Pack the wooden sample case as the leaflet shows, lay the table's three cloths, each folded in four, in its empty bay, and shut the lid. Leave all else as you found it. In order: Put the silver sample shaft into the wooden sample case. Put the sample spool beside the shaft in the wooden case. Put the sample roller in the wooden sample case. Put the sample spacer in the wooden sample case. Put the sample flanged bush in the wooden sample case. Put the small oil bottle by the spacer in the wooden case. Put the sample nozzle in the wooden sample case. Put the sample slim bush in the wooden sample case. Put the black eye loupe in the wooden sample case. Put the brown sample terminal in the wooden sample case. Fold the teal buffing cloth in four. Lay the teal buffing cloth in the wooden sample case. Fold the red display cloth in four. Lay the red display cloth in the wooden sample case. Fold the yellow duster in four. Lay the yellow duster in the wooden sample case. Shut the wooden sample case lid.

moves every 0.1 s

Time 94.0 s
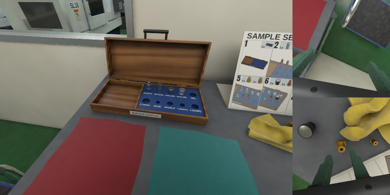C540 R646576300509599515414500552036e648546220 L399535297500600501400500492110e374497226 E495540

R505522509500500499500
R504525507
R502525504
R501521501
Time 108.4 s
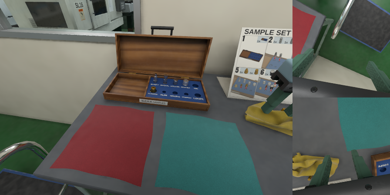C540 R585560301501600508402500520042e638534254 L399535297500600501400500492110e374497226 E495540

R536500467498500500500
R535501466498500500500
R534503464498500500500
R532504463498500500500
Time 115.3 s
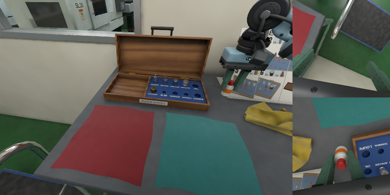C540 R573565337500600502401500516027e619533279 L399536297499600501400499492110e374497226 E495540

R484503548
R485503548
R486503545500499500500
R487504543
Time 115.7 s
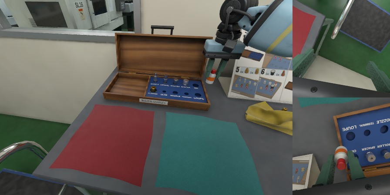C540 R565564359500600502401500515027e601529290 L399535297499600501400499492110e374496226 E495540

R488509539
R490516534
R493522524
R497527513
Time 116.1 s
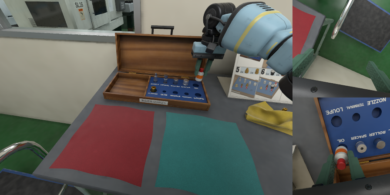C540 R561571371501600502401500515027e583531297 L399535297499600501400500492110e374496226 E495540

R500525506
R501519503
R500510501
R500504500
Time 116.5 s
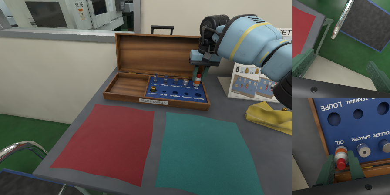C540 R561578372500600503401500515027e582535298 L399535297500600501400500492110e374496226 E495540

hold
hold
R501501501
R501501502
R500501502
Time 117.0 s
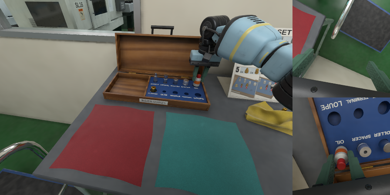C540 R561578373500600503401500515027e582535298 L399535297500600501400500492110e374496226 E495540

R500501502
R501501501
hold
hold
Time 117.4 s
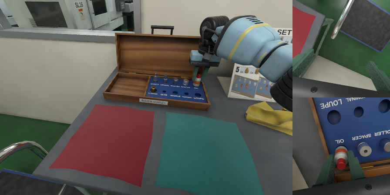C540 R561579373500600503401500515027e581535298 L399535297500600501400500492110e374496226 E495540

hold
R499500500
hold
R499501500
R500502500
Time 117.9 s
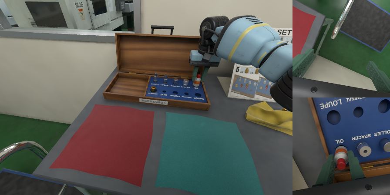C540 R561579373500600503401500515027e581535298 L399535297500600501400500492110e374496226 E495540

R500503500
R500503500
R500503500
R500503500
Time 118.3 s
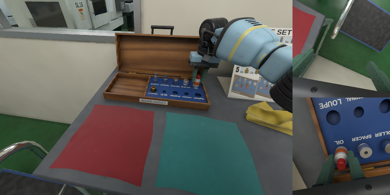C540 R561580373500600503401500515027e581536298 L399535297500600501400500492110e374496226 E495540

R500504500
R500504500
R500503500
R500502500
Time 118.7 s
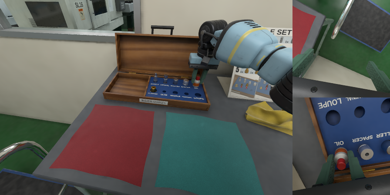C540 R561582373500600503401500515027e582537298 L399535297500600501400500492110e374496226 E495540

hold
R500501500
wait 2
R500501500500499500510
R500501500500499500506
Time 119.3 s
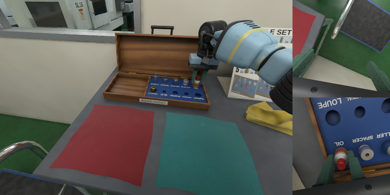C540 R561582373500600503401500515029e582537298 L399535297500600501400500492110e374496226 E495540

hold
hold
hold
hold
R500494500
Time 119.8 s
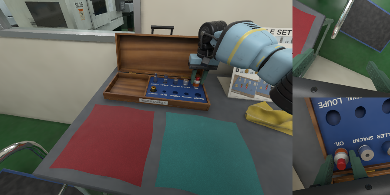C540 R561582373500600503401500514033e582537298 L399535297500600501400500492110e374496226 E495540

R500488499
R500480499
R500474499
R501468497
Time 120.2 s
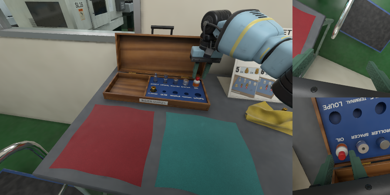C540 R561575373500600503401500514033e581533298 L399535297500600501400500492110e374496226 E495540

R503465493
R510471485500502500500
R517481476501503500500
R524490469501503500500
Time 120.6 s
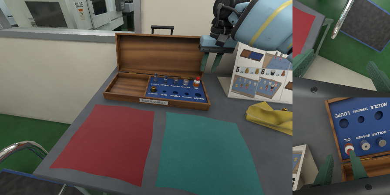C540 R566562365501600504401500517033e590528294 L399535297500600501400500492110e374496226 E495540

R527496464501503500500
R527498462501503500500
R527498461501503500500
R527499461501503500500e544501468
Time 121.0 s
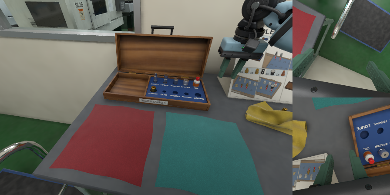C540 R578561348501600507402500521033e612530284 L399535297500600501400500492110e374497226 E495540

R528499461501503500500e540504468
R528499461501503500500e536507468
R528501461501503500500e533508467
R528501462501503500500e531507464
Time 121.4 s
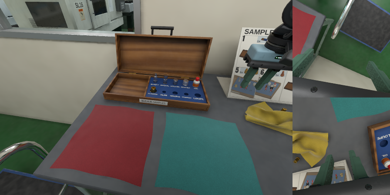C540 R588562334502600509403500525033e628533270 L399535297500600501400500492110e374497226 E495540

R529501462501504500500e528506463
R529502462500504500500
R529502462500504500500
R530503463500504500500
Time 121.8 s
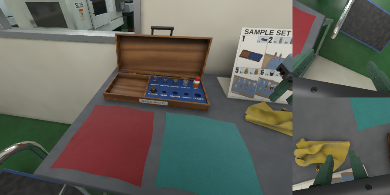C540 R601563315503599510405499531033e639536253 L399535297500600501400500492110e374497226 E495540

R530504464500505500500
R531505464500505499500
R531505464500505499500
R531505464500505500500
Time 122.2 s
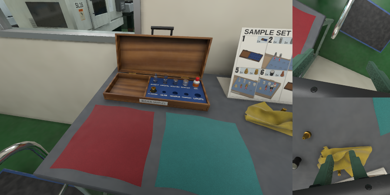C540 R614565300504599511408500538033e646541235 L399535297500600501400500492110e374497226 E495540

R531506464500505500500
R530506464500504500500
R529507467499504500500
R524510474499503500500
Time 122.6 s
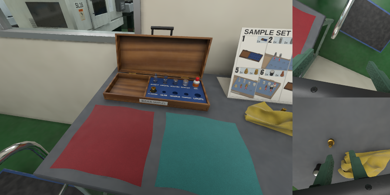C540 R627568285504599511410499544033e648546216 L399535297500600501400500492110e374497226 E495540

R519513483
R513512490
R508510495e498498488
R504506498
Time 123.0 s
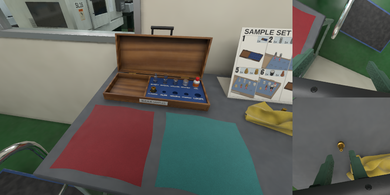C540 R632572281504599510410499544033e647547207 L399535297500600501400500492110e374497226 E495540

hold
hold
hold
R501505502500501499500
R502511505
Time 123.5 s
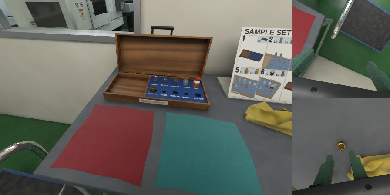C540 R632573281505599511411500545033e647546207 L399535297500600501400500492110e374497226 E495540

R503519507
R504525508
R504528506501500499500
R502528503
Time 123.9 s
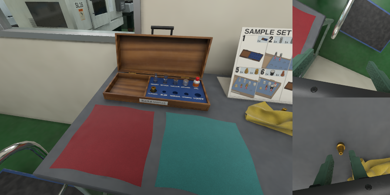C540 R633581284505599510411500545033e647546206 L399535297500600501400500492110e374497226 E495540

R500523501
R500516500
R500508500
hold
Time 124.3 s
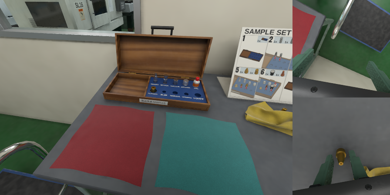C540 R633590284506599511411500545033e647545204 L399535297500600501400500492110e374497226 E495540

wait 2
R500499500500500500495
hold
R500500500500500500495
R500500500500500500495
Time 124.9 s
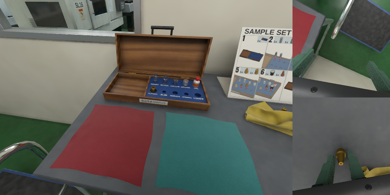C540 R633590284506599511411500545027e647545204 L399535297500600501400500492110e374497226 E495540

hold
R500500500500500500495
hold
R500500500500500500495
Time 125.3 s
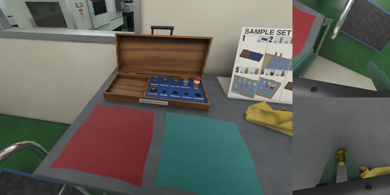C540 R633590284506599511411500545018e647545204 L399535297500600501400500492110e374497226 E495540

hold
R500500500500500500495
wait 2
R500495500e500503503
R500488500e500503504
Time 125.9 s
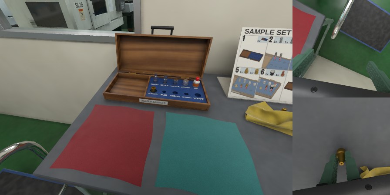C540 R633590284506599511411500545017e647546204 L399535297500600501400500492110e374497226 E495540

R500479500e501502504
R499471501
R497465502
R493464504
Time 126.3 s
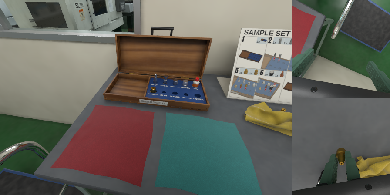C540 R633579285506599511411500545017e647547208 L399536298499600501400500492110e374497226 E495540

R485468511500498501500
R477476518500497501500
R469486524500496500500
R463494529500496500500
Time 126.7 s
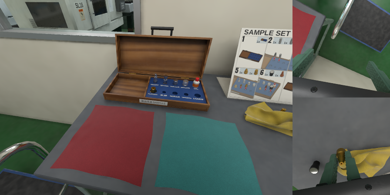C540 R624568292505599512409500541017e648544221 L399536297499600501400500492110e374497226 E495540

R459498531500495500500
R458498531500495500500
R459498531500495500500
R459498531500495501500
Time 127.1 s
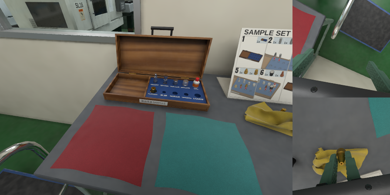C540 R607567305505599511406501535017e644541241 L399536297499600501400499492110e374497226 E495540

R459498531500495501500
R458498531500495500500e480493543 Le501500500
R458498530501495500500
R458498530501495500500
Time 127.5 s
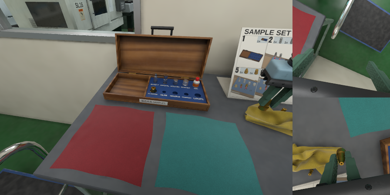C540 R589566318504599511404500528017e636538260 L399535297499600501400500492110e374496226 E495540

R458499530500495501500
R458499530500495501500
R458499529501495500500
R458499529501495500500e467493531
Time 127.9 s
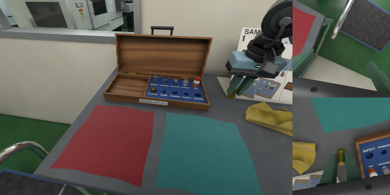C540 R574565330502599511402500522017e623537276 L399535297499600501400499492110e374496226 E495540

R458499528500495500500
R458499528500495500500
R458499529501495500500
R458500529501495500500
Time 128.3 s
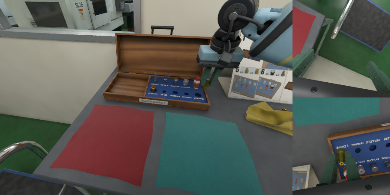C540 R553564344502599511401500514017e606534288 L399535297499600501400499492110e374496226 E495540

R458500528501495500500
R460502527501495500500
R468511522501496500500
R478520516501497500500
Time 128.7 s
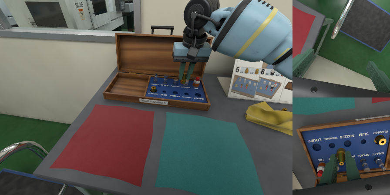C540 R537566355501599512400500507017e588533296 L399535297499600501400500492110e374496226 E495540

R489527510
R495528505
R499523502
R500515501
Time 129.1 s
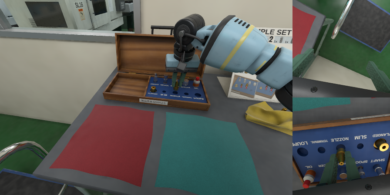C540 R533577358501599513400500505017e585538297 L399535297499600501400500492110e374496226 E495540

R500508501
R500503500
hold
hold
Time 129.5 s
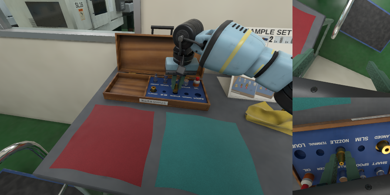C540 R533579358501599513400500505017e586539297 L399535297500600501400500492110e374496226 E495540

R501501500
R501503500
R501504500
R500503501
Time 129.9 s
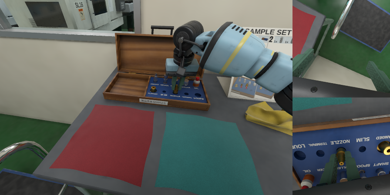C540 R534580358501599513400500505017e586540297 L399535297500600501400500492110e374496226 E495540

hold
R500500500
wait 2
R500500500
R499501500
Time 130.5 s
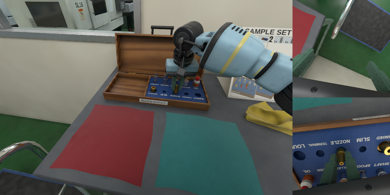C540 R534581358501599513400500505017e586540297 L399535297500600501400500492110e374496226 E495540

hold
R500502500
R500503500
R500503500
